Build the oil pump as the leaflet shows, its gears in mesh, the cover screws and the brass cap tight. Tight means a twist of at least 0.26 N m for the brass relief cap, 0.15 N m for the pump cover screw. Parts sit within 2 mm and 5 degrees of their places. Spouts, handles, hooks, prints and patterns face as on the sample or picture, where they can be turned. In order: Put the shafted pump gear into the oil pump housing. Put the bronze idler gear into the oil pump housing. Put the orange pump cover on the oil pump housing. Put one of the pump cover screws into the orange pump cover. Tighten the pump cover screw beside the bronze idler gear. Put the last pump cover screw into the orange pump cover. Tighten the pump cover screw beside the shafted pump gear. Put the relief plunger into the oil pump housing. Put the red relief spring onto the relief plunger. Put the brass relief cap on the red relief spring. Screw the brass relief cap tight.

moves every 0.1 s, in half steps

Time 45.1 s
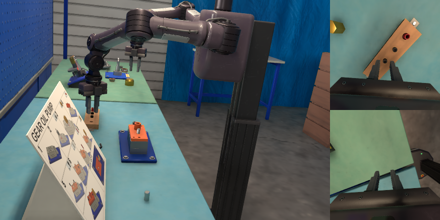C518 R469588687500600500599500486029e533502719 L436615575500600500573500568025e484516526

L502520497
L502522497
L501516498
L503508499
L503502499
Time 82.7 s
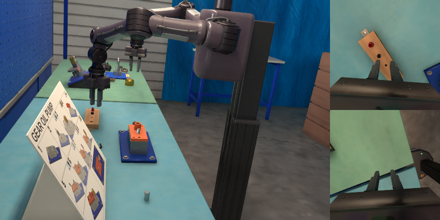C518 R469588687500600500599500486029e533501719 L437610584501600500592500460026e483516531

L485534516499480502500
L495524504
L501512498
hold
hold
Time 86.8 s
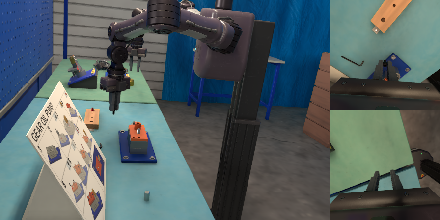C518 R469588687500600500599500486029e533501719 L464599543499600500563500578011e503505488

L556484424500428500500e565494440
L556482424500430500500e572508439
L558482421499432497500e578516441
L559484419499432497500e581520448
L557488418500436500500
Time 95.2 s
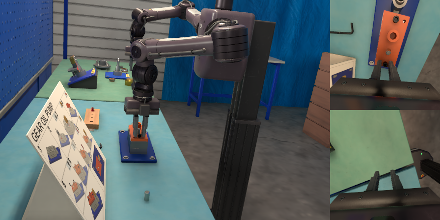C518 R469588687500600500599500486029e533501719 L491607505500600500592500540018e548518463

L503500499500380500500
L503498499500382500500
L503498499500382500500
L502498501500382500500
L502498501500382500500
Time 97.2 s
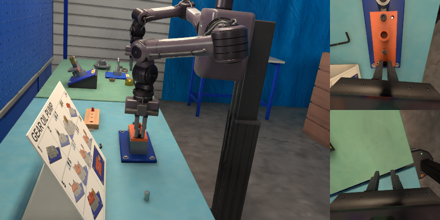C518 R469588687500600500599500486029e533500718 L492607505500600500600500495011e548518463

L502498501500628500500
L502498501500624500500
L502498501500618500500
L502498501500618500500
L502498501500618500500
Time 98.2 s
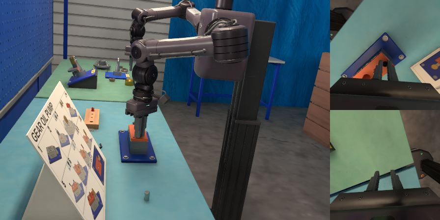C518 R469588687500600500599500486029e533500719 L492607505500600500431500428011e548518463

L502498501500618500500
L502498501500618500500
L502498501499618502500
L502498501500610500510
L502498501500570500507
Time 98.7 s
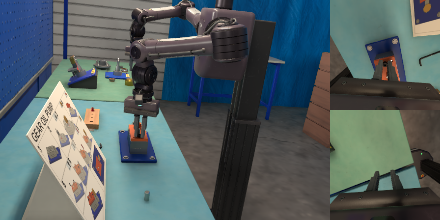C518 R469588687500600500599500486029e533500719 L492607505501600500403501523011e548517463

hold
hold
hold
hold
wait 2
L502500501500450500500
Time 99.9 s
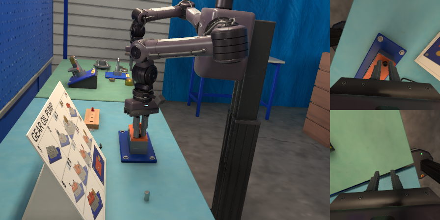C518 R469588687500600500599500486029e533500719 L491607505500600500427500431018e548518463

L503498499500382500500
L502498501500380500500
L502500501500380500500
L502500501500382500500
L503498499500382500500e494494501
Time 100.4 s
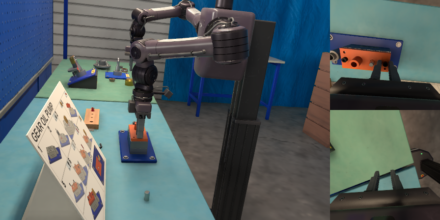C518 R469588687500600500599500486029e533500719 L492607505500600500530500405018e548519463

L503498499500382500500
L503500499500382500500
L502500501500380500500
L500498500500382500500
L501498498500382500500
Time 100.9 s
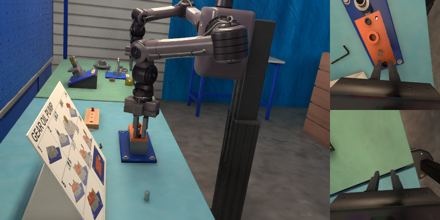C518 R469588687500600500599500486029e532499719 L491607505500600500599500486018e548518463

L503498499500382500500
L503500499500382500500
L502500501500380500500
L502498501500380500500
L502498501500382500500
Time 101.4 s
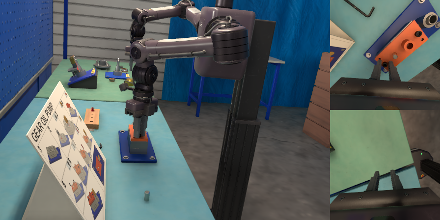C518 R469588687500600500599500486029e532499719 L491607505500600500556500583018e548518463

Re498498496 L503500499500382500500e493494500
L503498499500382500500
L500496500500382500482
L503498499500426500500
L503500499
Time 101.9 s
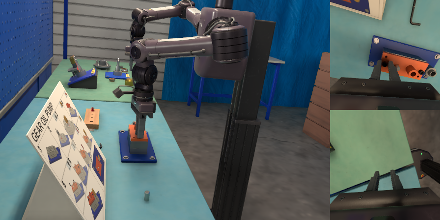C518 R469588687500600500599500486029e533499719 L491607505500600500463500593018e548518463

hold
L502498501500500500500
hold
L502498501502508501500
L502498501502550501500
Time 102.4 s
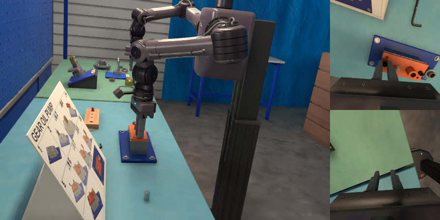C518 R469588687500600500599500486029e533499718 L492607505500600500464500593012e548518463

L502498501500594500500
L502498501500614500500
L502498501500618500500
L502498501500618500500
L502498501500618500500
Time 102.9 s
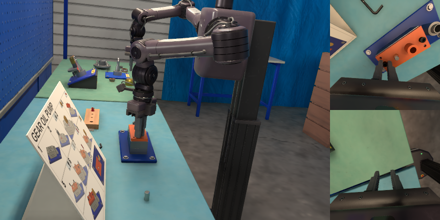C518 R469588687500600500599500486029e533499718 L492607505500600500560500580012e548518463

L502498501500618500500
L502498501500618500500
Re497500498 L502498501500620500500e493492500
L502498501500620500500
L502498501500618500500
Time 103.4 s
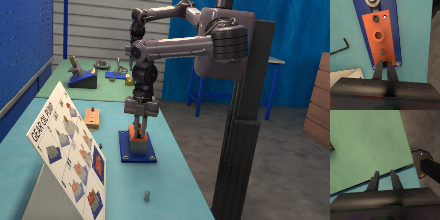C518 R469588687500600500599500486029e533500718 L492607505500600500598500480012e548518463

L502500501500618500500
L502500501500618500500
L502500501500618500500
L502500501500618500500
L502500501500618500500
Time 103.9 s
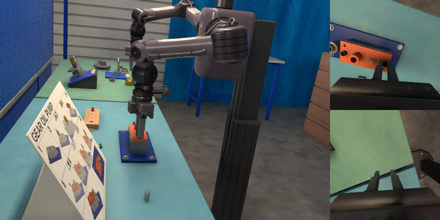C518 R469588687500600500599500486029e533500718 L492607505500600500525500403012e548518463

L502500501500618500500
L502500501500618500500
L502500501500620500500
Re497500498 L502500501500620500500e494492501
L502500501500618500500
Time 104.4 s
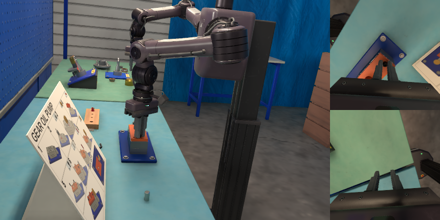C518 R469588687500600500599500486029e533500718 L492607505500600500424500435012e548518463

L502500501500618500500
L502500501502618501500
L502500501502610501510
L502500501500570500507
hold
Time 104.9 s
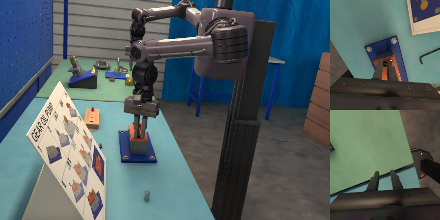C518 R469588687500600500599500486029e533500719 L492607505500600500403500526012e548518463

hold
hold
L502498501500500500500
L502498501500492500500
L503498499500450500500
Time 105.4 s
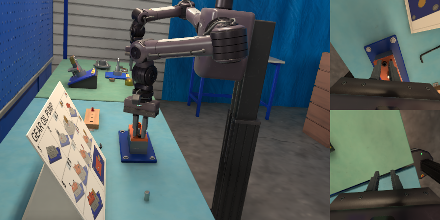C518 R469588687500600500599500486029e533500719 L491607505500600500403500525019e548518463

L503500499500406500500
L503500499500386500500
L502498501500382500500
L502498501500380500500
L503498499500382500500e497496501
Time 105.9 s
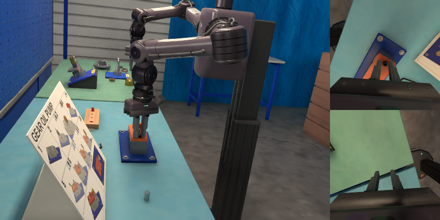C518 R469588687500600500599500486029e533500719 L492607505501600500428500431019e548518463

L501498498499382502500
L501500498499380502500
L503500499500382500500
L502498501500382500500
L502500501500380500500
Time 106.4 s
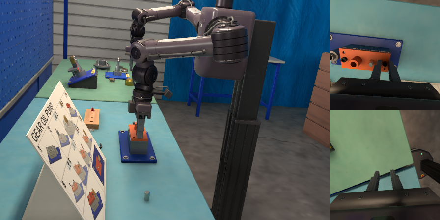C518 R469588687500600500599500486029e533499719 L492607505500600500530500405019e548518463

L502498501500380500500
L503498499500382500500
L503498499500382500500
Re498498496 L503500499500382500500e494494501
L502500501500382500500
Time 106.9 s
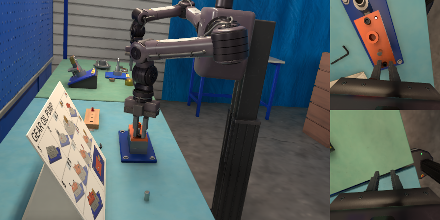C518 R469588687500600500599500486029e533499718 L492608505500600500599500483019e548518463

L500496500500374500500
L503498499500378500500
L503500499500382500500
L502500501500382500500
L502498501500380500500
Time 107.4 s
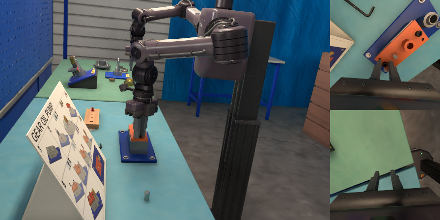C518 R469588687500600500599500486029e533499718 L491607505500600500555500583019e548518463

L503498499500382500500
L503498499500382500500
L503500499500390500481
L502500501500430500500
hold
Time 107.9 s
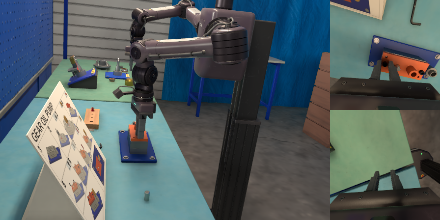C518 R469588687500600500599500486029e533499718 L492608505500600500463500593019e548519463

hold
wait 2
L502498501502500501500
hold
hold
L502498501502550501500
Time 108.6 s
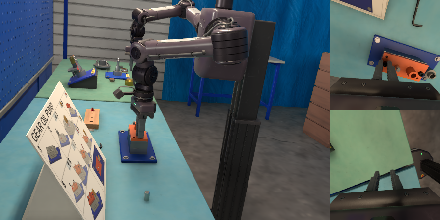C518 R469588687500600500599500486029e533499718 L492608505500600500462500592012e548519463

L502498501500600500500
L502498501500616500500
L502498501500618500500
L502498501500618500500
L502498501500618500500
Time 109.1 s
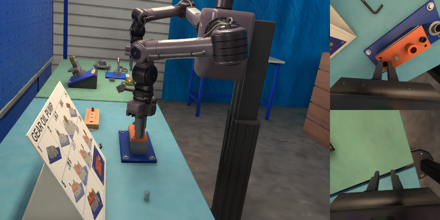C518 R469588687500600500599500486029e533499718 L492608505500600500551500586012e548519463

L502498501500618500500
L502498501500618500500
L502498501500618500500
L502498501500618500500
L502498501500620500500
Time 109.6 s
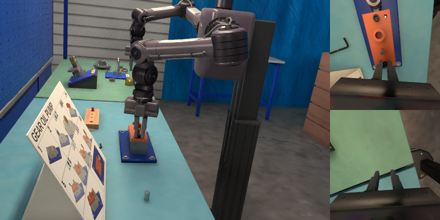C518 R469588687500600500599500486029e533499718 L492608505500600500598500481012e548519463

L502498501500620500500e493494500
L502498501500618500500
L502498501500618500500
L502498501500618500500
L502498501500618500500
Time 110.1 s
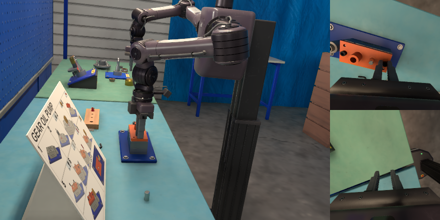C518 R469588687500600500599500486029e532499718 L492608505500600500525500403012e548519463

L502498501500618500500
L502498501500620500500
L502498501500618500500
L502498501500618500500
L502498501499618502500
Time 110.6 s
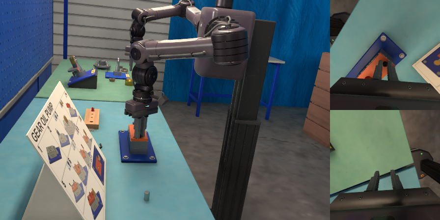C518 R469588687500600500599500486029e532499718 L492608505500600500424500435012e548519463

L502498501499620502500
L502498501500620500500
Re498498496 L502498501500610500510e493494500
L502498501500568500506
hold
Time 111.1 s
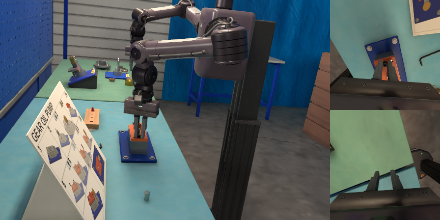C518 R469588687500600500599500486029e533499718 L492608505500600500403500524012e548519463

L502498501500506500500
hold
hold
L503500499499492502500
L503500499499450502500
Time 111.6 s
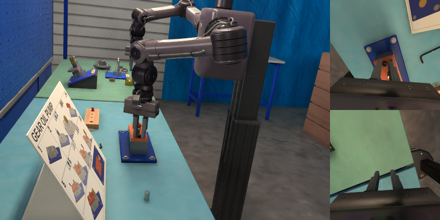C518 R469588687500600500599500486029e533499718 L491608505500600500403500525018e548519463

L502498501500406500500
L503498499500386500500
L503500499500382500500
L503500499502380501500
L500498500502380501500
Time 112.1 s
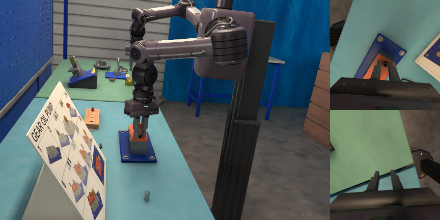C518 R469588687500600500599500486029e533499718 L492608505500600500421500439018e548519463

L502498501500382500500
L502498501500382500500
L503500499500382500500
L503500499500382500500
Re497500498 L503498499500382500500e492494502
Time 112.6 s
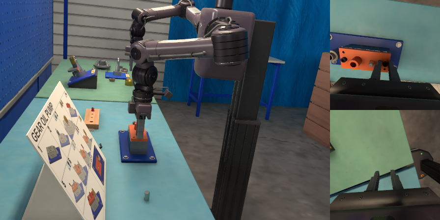C518 R469588687500600500599500486029e533499718 L491608505500600500531500405018e548519463

L502498501500382500500
L500498500500382500500
L503500499500380500500
L503500499500380500500
L502498501500382500500
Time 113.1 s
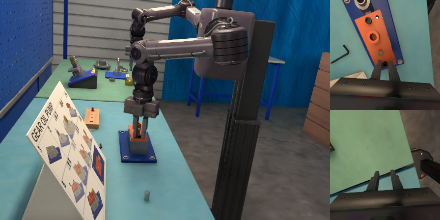C518 R469588687500600500599500486029e533499718 L491608505500600500599500487018e548519463

L503498499500382500500
L502498501500382500500
L502500501500382500500
L502500501500382500500
L503500499500382500500
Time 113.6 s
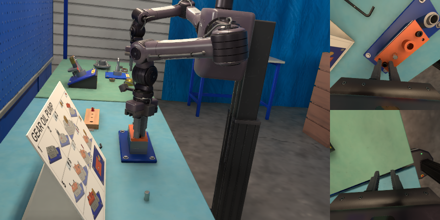C518 R469588687500600500599500486029e533499718 L492608505500600500555500583018e548519463

L503498499500380500500
L503498499500380500500
L500498500502390501482e496494500
Re496502500 L500500500502432501500
L503500499500476500500
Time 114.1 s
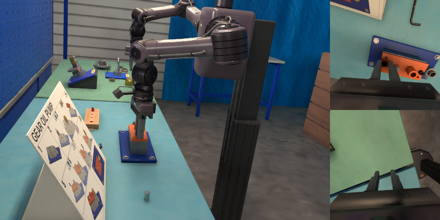C518 R469588687500600500599500486029e532499718 L491608505500600500463500593018e548519463

hold
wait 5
L502496501
hold
hold
L502494501500548500500
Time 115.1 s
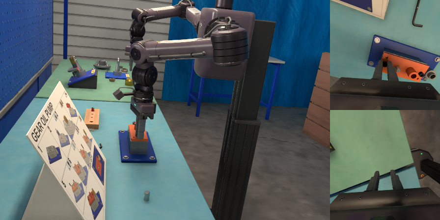C518 R469588687500600500599500486029e533499718 L492608505500600500466500594012e548519463

L502496501500598500500
L502496501500616500500
L502496501500616500500
L502496501500616500500
L502496501500616500500
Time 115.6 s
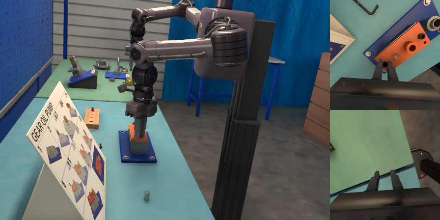C518 R469588687500600500599500486029e533499718 L492608505500600500567500574012e548520463

L502496501500618500500
L502496501500618500500
L502496501500618500500
L502496501500618500500
L502496501500616500500
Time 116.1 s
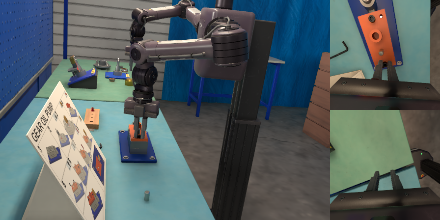C518 R469588687500600500599500486029e533499718 L492608505500600500596500474012e548520463

L502496501500618500500
L502496501500618500500
L502496501500618500500e494494498
L502496501500616500500
L502496501500618500500
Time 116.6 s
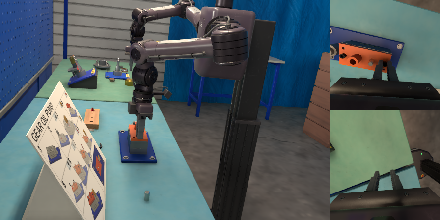C518 R469588687500600500599500486029e532499718 L492608505500600500520500402012e548519463

L502496501500618500500
L502496501500618500500
L502496501500616500500
L502496501500618500500
L502496501500620500500
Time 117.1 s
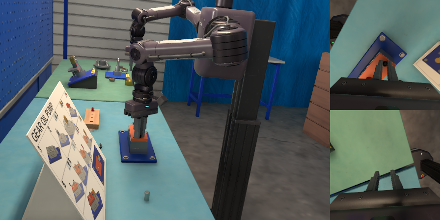C518 R469588687500600500599500486029e532499718 L491608505500600500422500438011e548520463

L503496499500618500500
L503498499500618500500
L502498501500612500500
L502498501500572500500
L500498500500526500500
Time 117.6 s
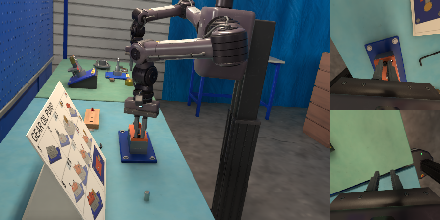C518 R469588687500600500599500486029e532499718 L492608505500600500402500519012e548520463

hold
hold
L501498498500526500500
L501498498502548501510
L500498500501536503507
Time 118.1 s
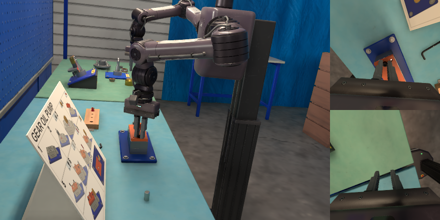C518 R469588687500600500599500486029e532499718 L492608505500600500408500539011e548520463

hold
L502498501
L504498500500492500500
L503498499500450500500
L503500499501406498500
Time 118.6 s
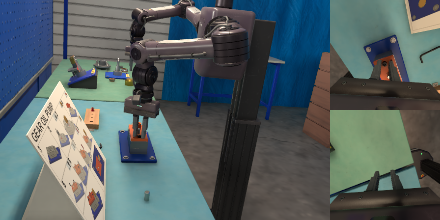C518 R469588687500600500599500486029e532499718 L491608505499600500401499517019e549520463

L503500499501386498500
L503500499500390500481
L502498501500430500500
L502498501500476500500
hold
